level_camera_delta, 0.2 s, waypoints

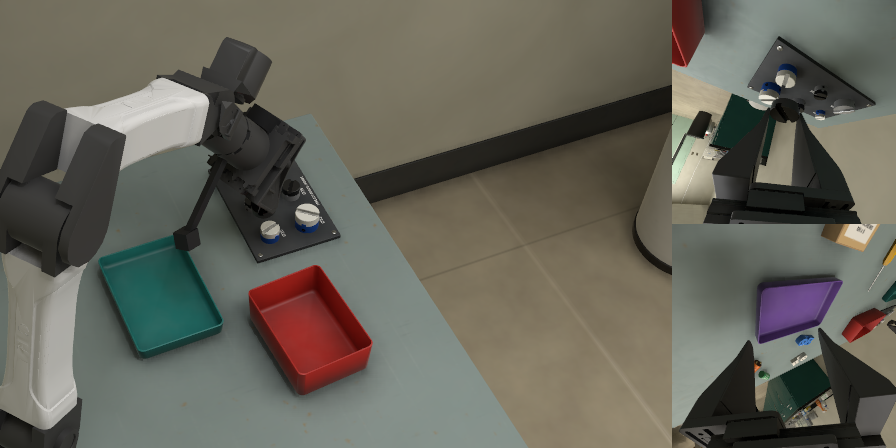R 53 1029 341, 1 81 59, -67 -44 60, 75. L -31 1042 975, 45 81 38, -72 7 69, 31. Camera 1120, 5 74 67, 100 -6 0

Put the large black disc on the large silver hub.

L485507542494488504496
